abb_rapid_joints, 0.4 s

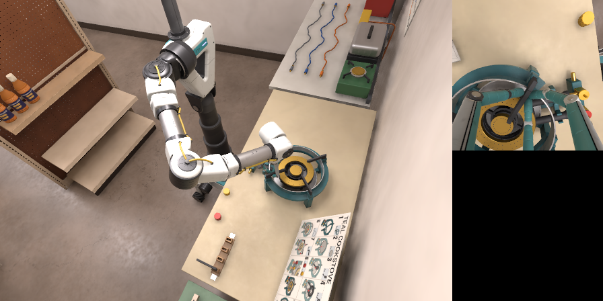R joints 79 44 -102 102 -103 73 100, 452 -134 146, 1 1 -100, -78 63 0, 8, tips 0 -14 199, 5 6 199, -7 6 198. Torso joints 524. Base. Camera 724 -667 1222, -41 41 -82, 83 54 -14
MoveAbsJ [79.0,43.6,-101.7,102.1,-102.8,72.6,100.3], vmax, fine, tool0;
g_MoveTo 7.7;
Set_thumb [0.0,-14.1,198.8];
Set_index [4.5,5.6,199.5];
Set_middle [-7.5,5.7,198.3];
Set_torso [523.6];
Set_base [0.0,0.0,0.0];

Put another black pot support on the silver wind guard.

g_MoveTo 25.2;
Set_thumb [0.0,-18.5,199.8];
Set_index [17.6,10.4,199.5];
Set_middle [-15.5,8.7,199.3];
Set_base [0.1,0.0,0.0];
